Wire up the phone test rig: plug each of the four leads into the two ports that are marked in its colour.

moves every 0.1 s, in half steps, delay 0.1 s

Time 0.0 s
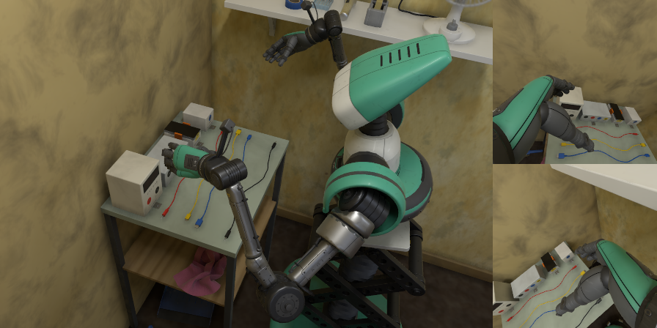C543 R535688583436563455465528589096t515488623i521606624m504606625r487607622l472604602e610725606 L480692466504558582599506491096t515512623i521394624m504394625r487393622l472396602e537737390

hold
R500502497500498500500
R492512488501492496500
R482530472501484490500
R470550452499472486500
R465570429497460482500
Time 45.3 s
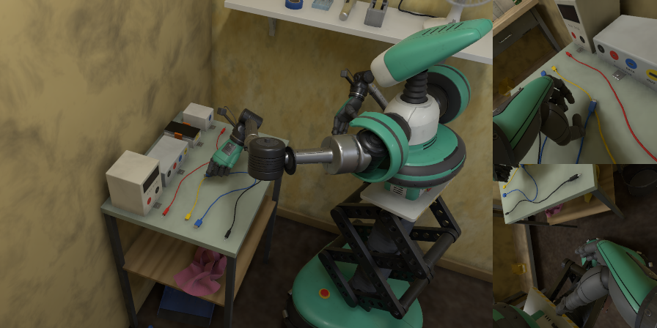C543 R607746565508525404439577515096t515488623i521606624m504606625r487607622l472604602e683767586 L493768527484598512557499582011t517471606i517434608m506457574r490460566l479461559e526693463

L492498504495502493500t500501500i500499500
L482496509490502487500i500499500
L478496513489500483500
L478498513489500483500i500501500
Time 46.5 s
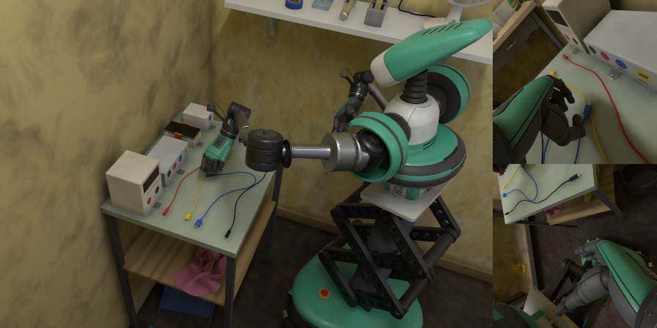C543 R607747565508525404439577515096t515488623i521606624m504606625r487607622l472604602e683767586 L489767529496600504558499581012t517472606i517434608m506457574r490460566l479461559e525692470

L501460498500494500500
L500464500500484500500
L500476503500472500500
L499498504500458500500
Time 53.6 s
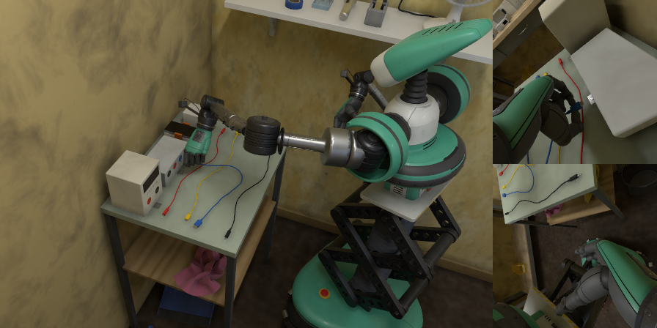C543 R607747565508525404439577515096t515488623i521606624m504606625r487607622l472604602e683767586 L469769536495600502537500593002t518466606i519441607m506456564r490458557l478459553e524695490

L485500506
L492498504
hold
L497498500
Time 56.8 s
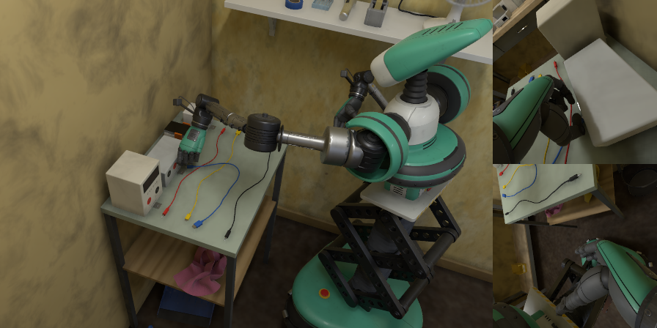C543 R607747565508525404439577515096t515488623i521606624m504606625r487607622l472604602e683767586 L464769538489599504533500594009t518470606i518436608m506456573r490460565l478460558e524696492

L519504493504488514500l501501501
L508502496500494506500
hold
L500500500500500500500
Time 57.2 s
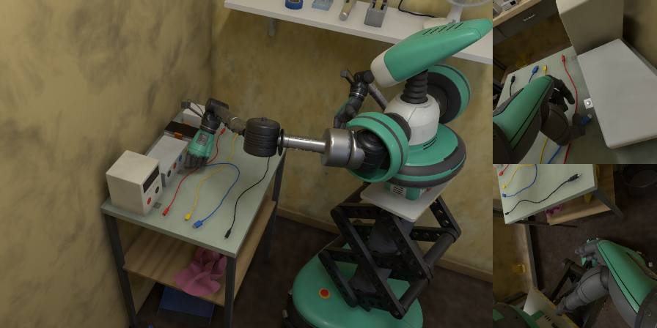C543 R607746565508525404439577515096t515488623i521606624m504606625r487607622l472604602e683767586 L469770536475597506523500597009t518470607i518436608m506457574r490460566l479461559e524696488

hold
Lt500501500i500499500
L502502501501496496500t500502500
L502506504499490492500i500499500
L504510511497482485500i500499500
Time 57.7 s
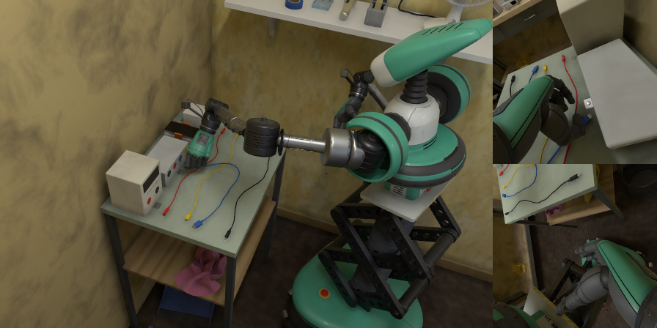C543 R607746565508525404439577515096t515488623i521606624m504606625r487607622l472604602e683767586 L469770536476597506522500598010t518471606i518435608m506457574r490460566l479461559e524696488

L504514517498476477500
L504520517498476477500
L504522514498480480500
L502524510499488486500
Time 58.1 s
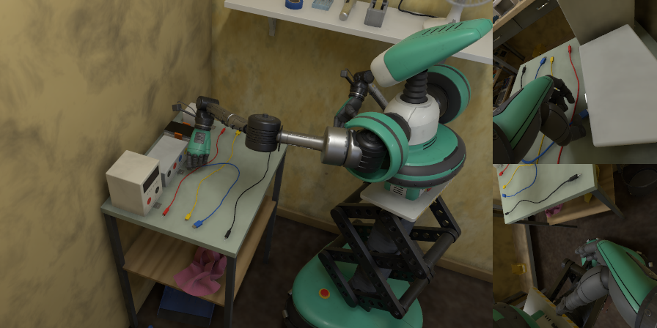C543 R607747565508525404439577515096t515488623i521606624m504606625r487607622l472604602e683767586 L470773539489599501507500600012t518472606i518434608m506457574r490460566l479461559e525700499

L500526503500494494500
L500522500
L500516500
L498508499
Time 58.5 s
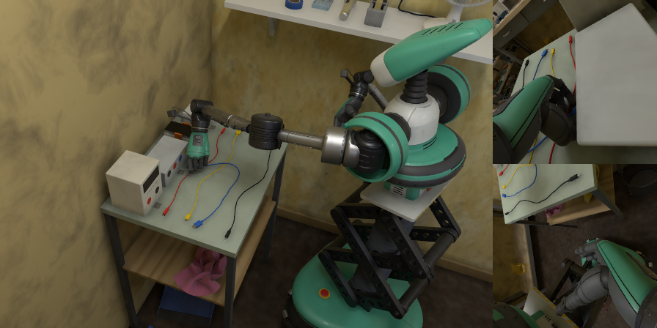C543 R607747565508525404439577515096t515488623i521606624m504606625r487607622l472604602e683767586 L470779540495600500501500600012t518472607i518434608m506457574r490460566l479461559e528705506

hold
hold
L497502500
L494500500
L494502500
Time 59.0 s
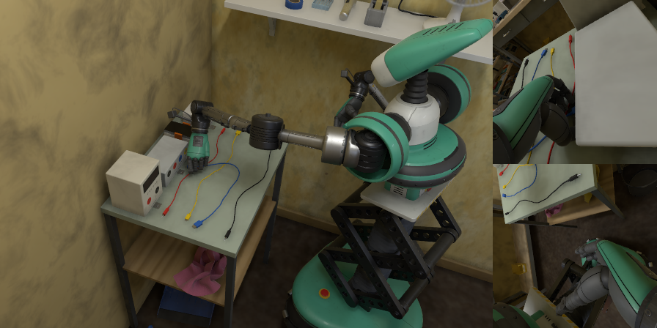C543 R607747565508525404438577515096t515488623i521606624m504606625r487607622l472604602e683767586 L470779540494600500501500600012t518472607i518434607m506457574r490460566l479461559e528706506

L496506499i500500501
hold
hold
hold
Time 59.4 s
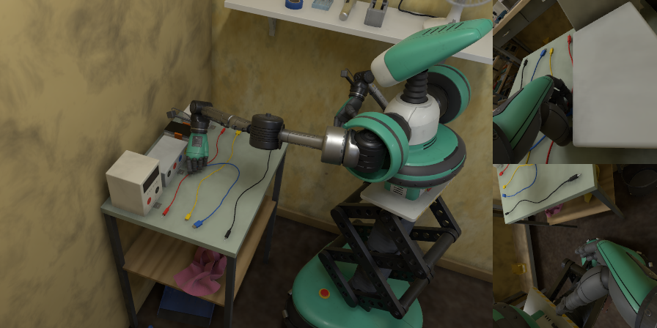C543 R607746565508525404438577515096t515488623i521606624m504606625r487607622l472604602e683767586 L469779540494600500501500600012t517472606i518434608m506457574r490460566l479461559e528706507

L499504502t500497500i500503501
Lt500495500i500505500
hold
Li501505500
Lt500498500i501505500
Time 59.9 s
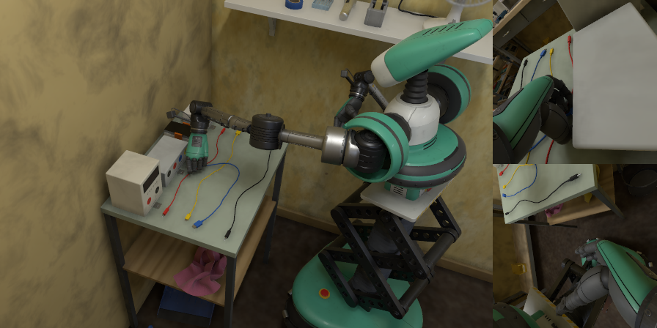C543 R607746565508525404438577515096t515488623i521606624m504606625r487607622l472604602e683767586 L469779539494600500501500600006t517468606i518437608m506457574r490460566l479461559e528706507

hold
Lt500498500i500505500
Lt500497500i500505500
L500506503t500501500
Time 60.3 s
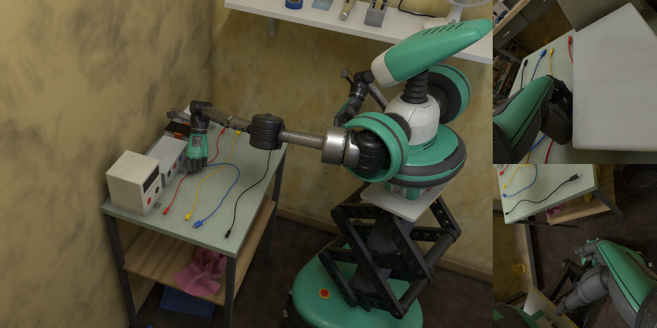C543 R607746565508525404438577515096t515488623i521606624m504606625r487607622l472604602e683767586 L469779539494600500501500600003t517467606i518440608m506457574r490460566l479461559e528706507

Lt500500499i500502499
Lt501497498i501505498m500500497r500500497l500500498
hold
Lm500500497r500500497l501500497
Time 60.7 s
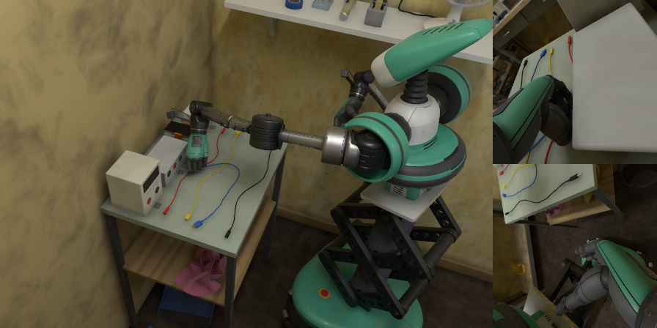C543 R607746565508525404438577515096t515488623i521606624m504606625r487607622l472604602e683767586 L469779539494600500501500600002t518466606i518441608m507456573r490460565l479461558e528706507

Lm500500497r500500497
Lm500500497r500500497l501499498
Lm500500497r500500497l500500498
Lm500500497r500500497l500500498
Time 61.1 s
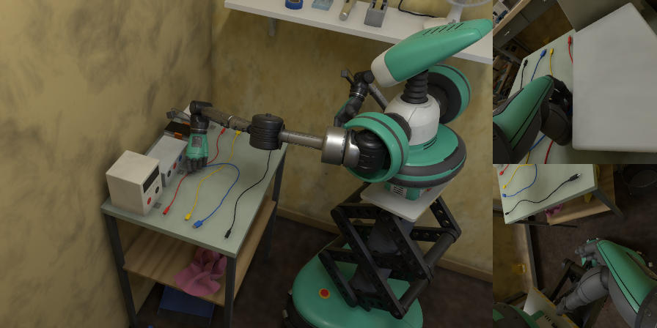C543 R607746565508525404438577515096t515488623i521606624m504606625r487607622l472604602e683767586 L469779539494600500501500600002t518465606i518441608m507456568r490460561l479460555e528706507

hold
L502502504m500500497r500499498l500499498
L502498504
L503492503
L503484500t500497499m500499499r499499499l500499499
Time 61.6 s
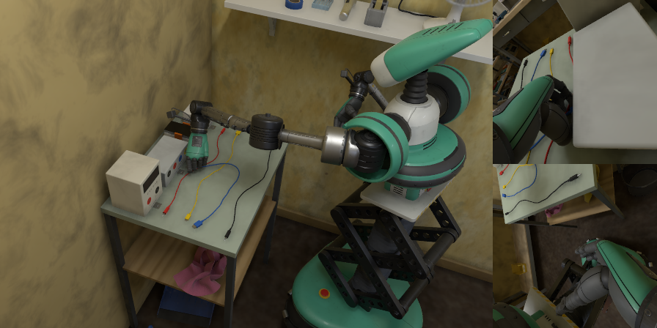C543 R607747565508525404439577515096t515488623i521606624m504606625r487607622l472604602e683767586 L469779540494600500501500600002t518466606i518441608m507456565r491459558l479460553e528706506

L503478497500504500500
L505476494500510500500
L510476488500518500500
L513476482500526500500
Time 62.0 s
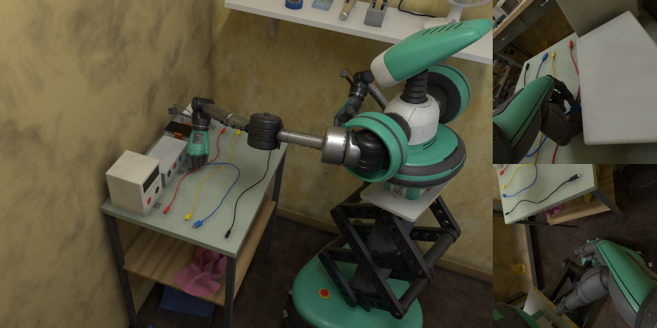C543 R607746565508525404439577515096t515488623i521606624m504606625r487607622l472604602e683767586 L470775539494600500506500600002t518466606i518442608m507455564r490459558l478459552e527703503

L515478479500532500500
L515480479500534500500
L510482485500528500500e495474456
L503486490500518500500
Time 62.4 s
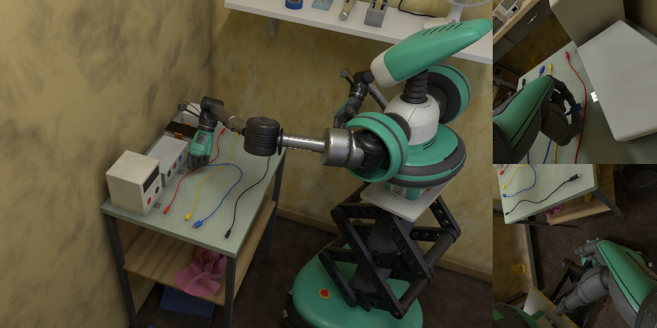C543 R607746565508525404439577515096t515488623i521606624m504606625r487607622l472604602e683767586 L473770535494600502528500596002t518466606i518442608m507455564r490459558l478459552e524697490

L498492496498510499500
L496496499
hold
hold
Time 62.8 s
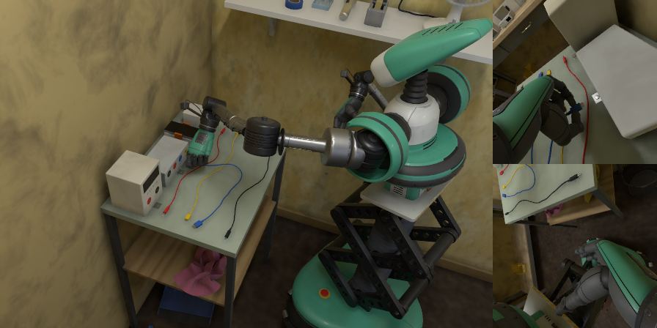C543 R607747565508525404439577515096t515488623i521606624m504606625r487607622l472604602e683767586 L473769534495600502534500594002t518466606i518442608m507455564r490459558l478459552e524694487

hold
L495498503
L486498507502502501500
L477498509502506501500
L473498511500508500500
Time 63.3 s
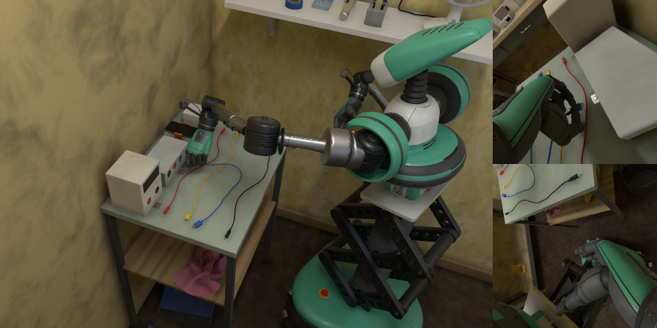C543 R607746565508525404439577515096t515488623i521606624m504606625r487607622l472604602e683767586 L472769535494600502534500594002t518466606i518442608m507455564r490459558l478459552e524694488

L474498509500506500500
L481498507
hold
hold
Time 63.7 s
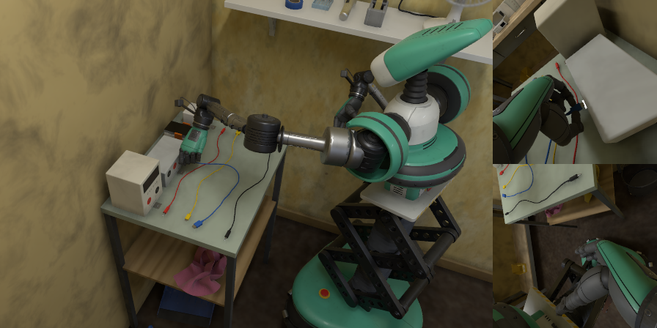C543 R607747565508525404439577515096t515488623i521606624m504606625r487607622l472604602e683767586 L467768537495600502538500593002t518466606i518442608m507455564r490459558l478459552e524695491

L500500500502502501500
hold
hold
L496498502497500500500
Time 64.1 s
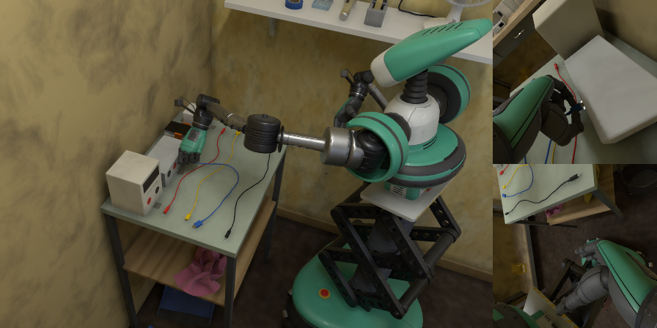C543 R607746565508525404439577515096t515488623i521606624m504606625r487607622l472604602e683767586 L466768537494600503539499592002t518466606i518442608m507455564r490459558l478459552e524695491

L492500504
L493500502
hold
hold
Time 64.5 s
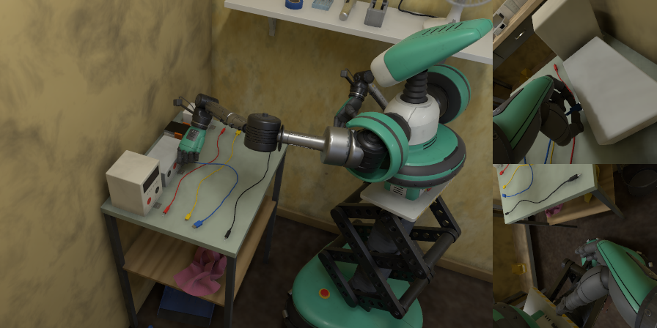C543 R607747565508525404439577515096t515488623i521606624m504606625r487607622l472604602e683767586 L465769537494600502539501592002t517466606i518442608m507455564r490459558l478459552e524696493

L499500502
hold
hold
hold
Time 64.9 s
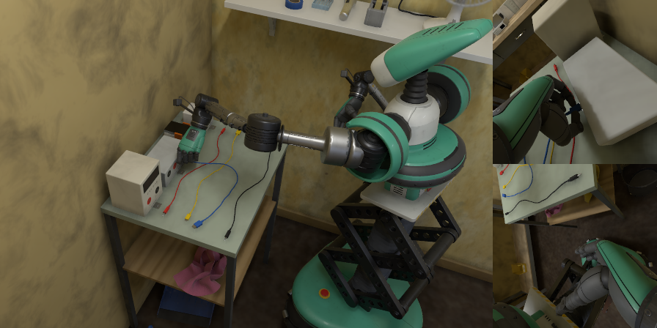C543 R607746565508525404439577515096t515488623i521606624m504606625r487607622l472604602e683767586 L465769537494600502539501592002t517466606i518442608m507455564r490459558l478459552e524696493

Lt501492497i501508496m500500501l500500501
Lt502487493i502513492
L492500504t503483491i504516490r500499500l501500500
L484500507m500500499r500499499l500500499
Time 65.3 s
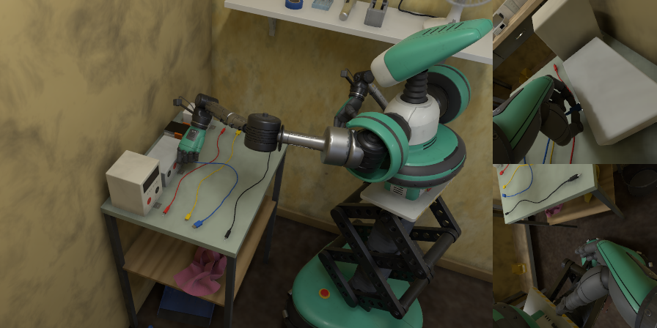C543 R607746565508525404439577515096t515488623i521606624m504606625r487607622l472604602e683767586 L465769537494600502539501592001t517465606i520442608m507455565r490459558l478459553e524696493

Lm500500498
L491502505i503516489r500499498
Ll500499499
hold
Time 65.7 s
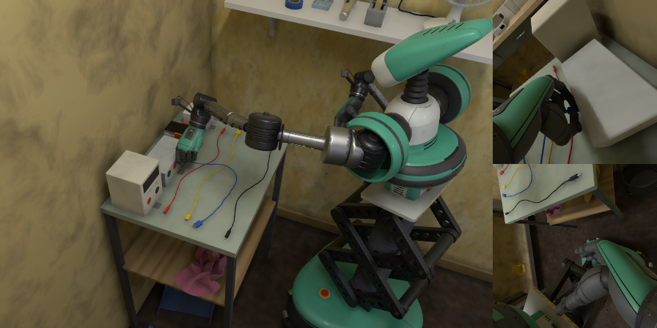C543 R607746565508525404438577515096t515488623i521606624m504606625r487607622l472604602e683767586 L464768538494600502539501592000t515464606i518443608m507455563r490458557l478459552e525696495

hold
L499500502500498500500t506487493i503512493
L503500500500492500500t506490495i502510495
L512502495500486497500t506491496i502508496
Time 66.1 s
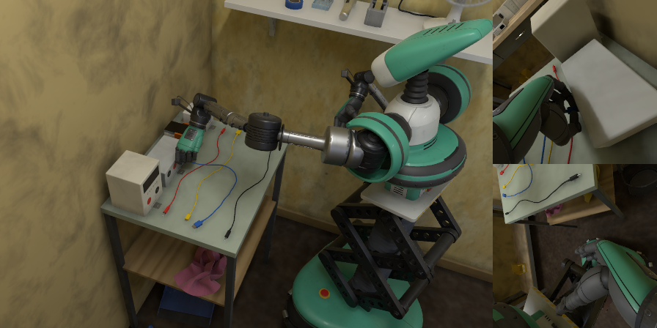C543 R607746565508525404438577515096t515488623i521606624m504606625r487607622l472604602e683767586 L464768538494600502538501592000t515464606i518443607m507455563r490457556l478458551e525696495

L522506487500482497500t504492496
L531512479500486497500t503493497i501506497
L535520474500492500500t501494497
L536522476
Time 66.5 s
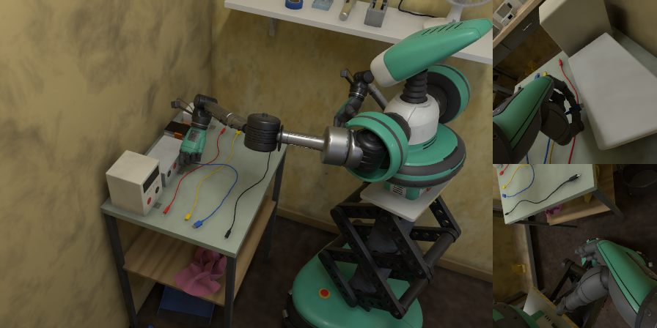C543 R607747565508525404439577515096t515488623i521606624m504606625r487607622l472604602e683767586 L467770536495600501529500596001t519465606i519443608m507455563r490457556l478458551e524697493

L533524476t500495497i500505498
L527524481
L517524486i500504498
L508522494
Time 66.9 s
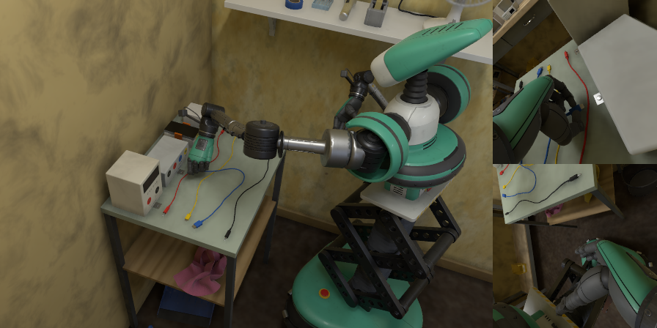C543 R607746565508525404439577515096t515488623i521606624m504606625r487607622l472604602e683767586 L474775531494600501528500596001t519466607i518443608m507455563r490457556l478458551e524697486

L504518498
L503514500
L500510500
Li501504499
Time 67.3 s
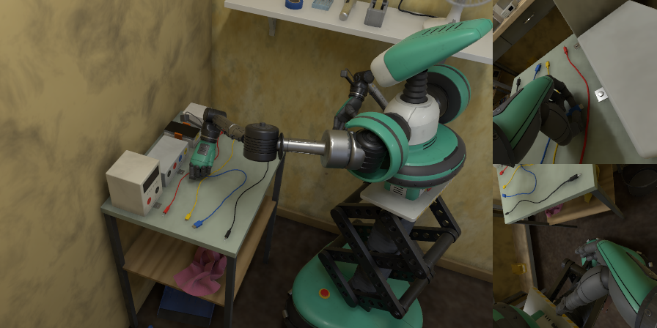C543 R607746565508525404439577515096t515488623i521606624m504606625r487607622l472604602e683767586 L475778530494600501528500596001t519465606i518443607m507455563r490457556l478458551e523698485

L500508500t500495498
hold
hold
L501504498t500497499i500503499
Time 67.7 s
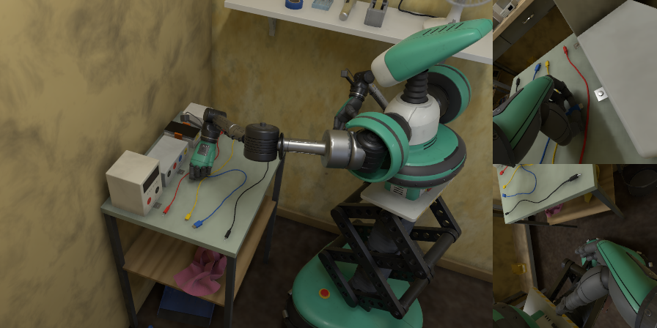C543 R607746565508525404438577515096t515488623i521606624m504606625r487607622l472604602e683767586 L475778530494600501527500596001t519465605i519442608m507455563r490457556l478458551e523699485

L501500498t500499500i500501500
L500500500t500501500i500499500
L500500500t500502500i500498500
L507498498t500503500i500498500
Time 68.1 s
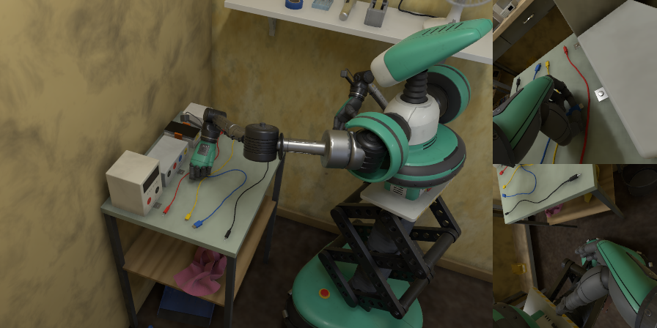C543 R607747565508525404439577515096t515488623i521606624m504606625r487607622l472604602e683767586 L475778530495600501528500596002t519466606i519442608m507455563r490457556l478458551e523699485

L511496496t500503500i500497500
Lt499505500i499494500m500501502r500501502l500501501
Lm500501506r500502504l500501502
L500498500t499502501r500501503l501502505
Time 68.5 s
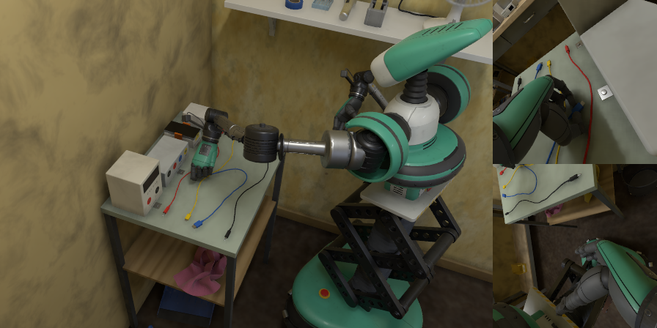C543 R607746565508525404439577515096t515488623i521606624m504606625r487607622l472604602e683767586 L477778529495600501528500596007t519469605i518438608m507456563r490457556l478458551e523698484

Lt499501501m500500506r500501506l501501503
L500498500500498500500m500500506r500501505l501501505
L500500500501486498500r500500504l501501504
L502504501501476498500r500500502
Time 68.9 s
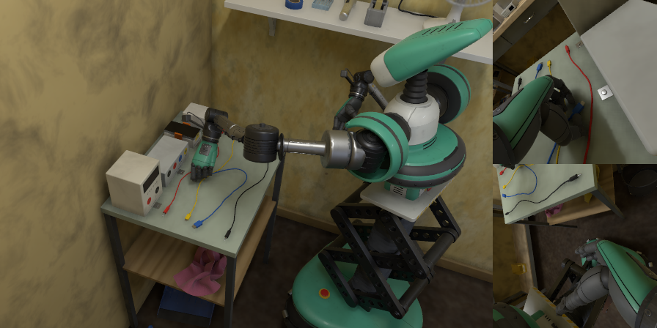C543 R607746565508525404439577515096t515488623i521606624m504606625r487607622l472604602e683767586 L477778529495600501527500596011t518472606i518435608m507457571r490459562l478460556e523698484

L500508503501480498500r500500502
L500510503l500500501
L500506500500498500500
Lr500500501
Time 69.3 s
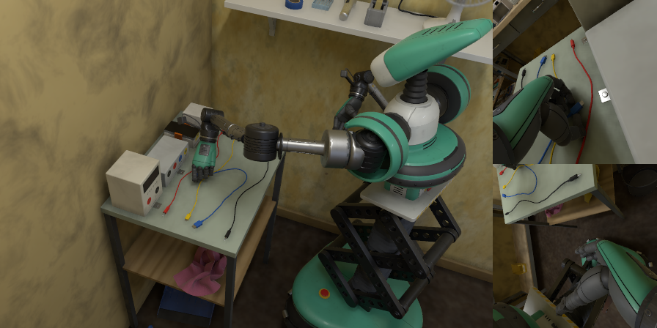C543 R607747565508525404439577515096t515488623i521606624m504606625r487607622l472604602e683767586 L477779530495600501516499599011t518472606i518434608m507457574r490459565l479461559e524700487

hold
hold
Lt500495500i500504500
hold
Li500504500
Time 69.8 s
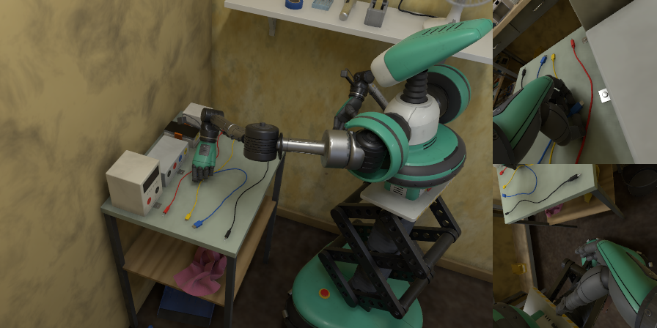C543 R607747565508525404439577515096t515488623i521606624m504606625r487607622l472604602e683767586 L477779530495600501515500599009t518470606i518436607m507457574r490460566l478461559e524700487

Li501504500
Li501504500
Lt500498500i501504500
Lt500501500i499500500
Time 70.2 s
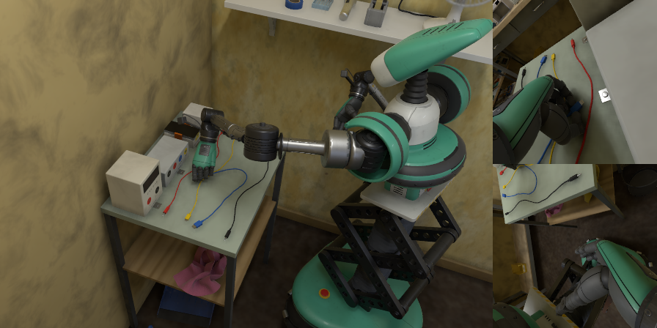C543 R607746565508525404439577515096t515488623i521606624m504606625r487607622l472604602e683767586 L477779530495600501515500599004t518467606i518440607m507457574r490460566l478461559e524700487

Lt500498499i500502499m500500499r500500499l501500499
Lt501495497i501505497m500500497r500500497l501500497
Lt501494497i501506497
Lt501494497i501507497m500500497r500500497
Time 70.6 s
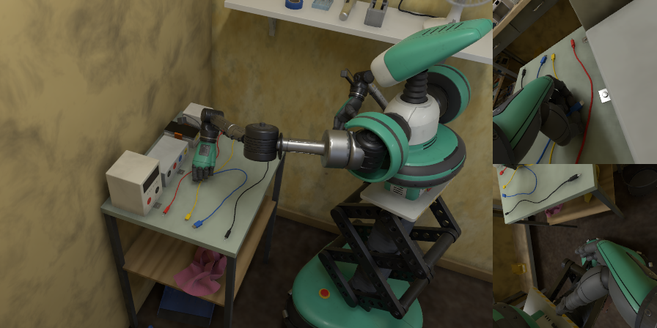C543 R607747565508525404439577515096t515488623i521606624m504606625r487607622l472604602e683767586 L477779530495600501515500599002t518466605i519441606m507457572r490460564l479461558e524700487

Lt501494498i501506498m500500497r500500497l501500498
Li501506498m500500497l501500498
Lm500500497r500500497l500500498
Lt501494498i501507498m500500497r500500497l500500498
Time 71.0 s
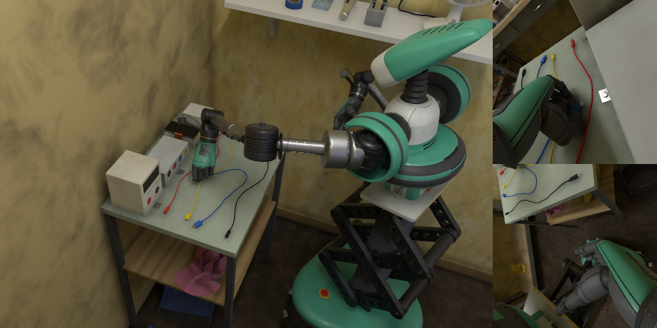C543 R607746565508525404439577515096t515488623i521606624m504606625r487607622l472604602e683767586 L477779530495600501515500599001t518465605i519442607m507457568r490460561l479461555e524700487

Lt501495498i501506498m500500497l500500498
L502498501i501505498m500500497r500499497l500499498
L502492501t501496498l500499498
L500484500t500497499m500499498
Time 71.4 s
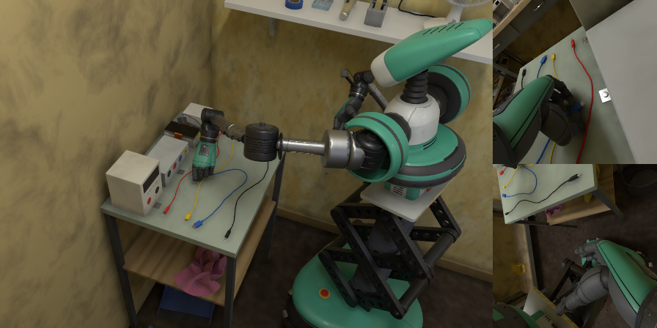C543 R607747565508525404439577515096t515488623i521606624m504606625r487607622l472604602e683767586 L477779530495600501515500599001t518465606i519442607m507456565r490459558l479460553e524700487

L497478500500502500500i500504499r499499499l500499499
L497476503500506500500m500499499
L496474507500512500500r500498499
L491472514500522500500
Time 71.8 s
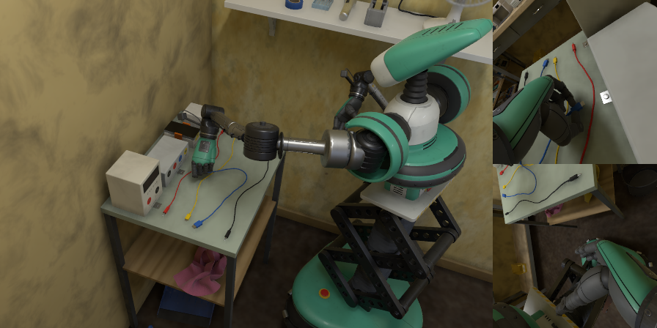C543 R607746565508525404439577515096t515488623i521606624m504606625r487607622l472604602e683767586 L476775530495600501518499598002t517466606i518442608m507455563r490458557l478459551e524698486

L487472518500528500500r500499500
L485476518500528500500m500500501
L484480516500522500500
L484486513500514500500t501497499
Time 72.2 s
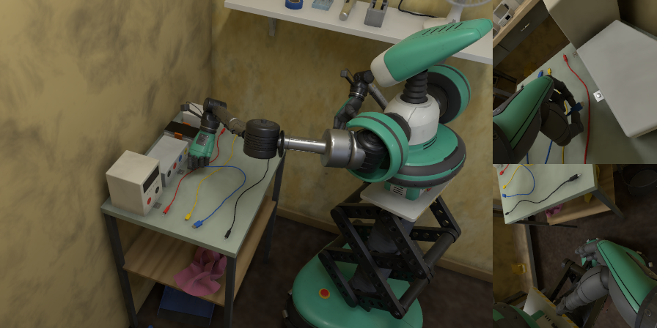C543 R607746565508525404439577515096t515488623i521606624m504606625r487607622l472604602e683767586 L474770534496600502536499593002t517466606i518442608m507455563r490457556l478459551e524695485

L485492508l500500501
L488496505500502500500
hold
hold
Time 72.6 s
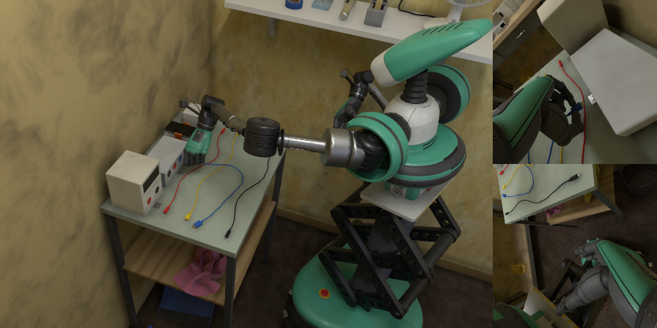C543 R607747565508525404439577515096t515488623i521606624m504606625r487607622l472604602e683767586 L471768535496600502540499592002t518466606i518442608m507455564r490457557l478459552e524695487

hold
L496500502
L492500504500502500500
L485500506
L482500506500502500500
